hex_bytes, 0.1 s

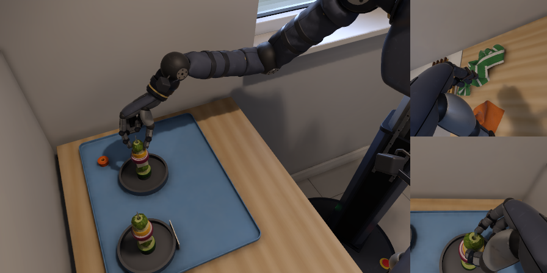R -178 639 570, 0 88 -47, -100 0 0, 15, tips 16 25 124, 15 66 125, 7 44 65, -10 42 57, -22 41 52. L 240 497 138, 0 100 0, 67 0 75, 96, tips 15 12 123, 21 -106 124, 4 -106 125, -13 -107 122, -28 -104 102. Base. Camera 1642, 0 73 68, 100 0 0

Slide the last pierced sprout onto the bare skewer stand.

7D67FD7AD800800800CC67FF7EA8017FC816801800800800800800800800800800800800800800800800000800800800800800800800800800800800800800800800800800800
